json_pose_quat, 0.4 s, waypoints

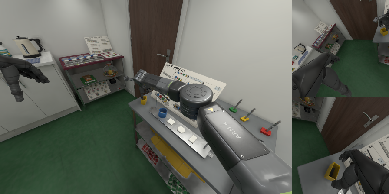R 721 -54 78, -1 -1 -100, 94 -35 -1, 72, tips 15 3 125, 24 90 126, 7 90 125, -10 40 66, -21 40 59. L 473 371 323, 0 0 -100, -100 0 0, 96, tips 15 12 123, 21 -106 124, 4 -106 125, -13 -107 122, -28 -104 102. Base. Head -6 33. Camera 136 -6 525, 78 -8 -62, -10 -100 1
{"right": {"position": [0.721, -0.054, 0.078], "rotation": [0.001, -0.821, -0.571, 0.007], "gripper": 0.072, "thumb": [0.015, 0.003, 0.125], "index": [0.024, 0.090, 0.126], "middle": [0.007, 0.090, 0.125], "ring": [-0.010, 0.040, 0.066], "little": [-0.021, 0.040, 0.059]}, "left": {"position": [0.473, 0.371, 0.323], "rotation": [0.001, 0.707, -0.707, 0.000], "gripper": 0.096, "thumb": [0.015, 0.012, 0.123], "index": [0.021, -0.106, 0.124], "middle": [0.004, -0.106, 0.125], "ring": [-0.013, -0.107, 0.122], "little": [-0.028, -0.104, 0.102]}, "base": [0.000, 0.000, 0.000], "head": [-0.097, 0.568]}

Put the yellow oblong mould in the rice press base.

{"right": {"position": [0.721, -0.054, 0.037], "rotation": [0.000, -0.819, -0.573, -0.002], "gripper": 0.071, "middle": [0.006, 0.090, 0.125], "ring": [-0.010, 0.041, 0.066]}, "left": {"position": [0.472, 0.371, 0.324]}}
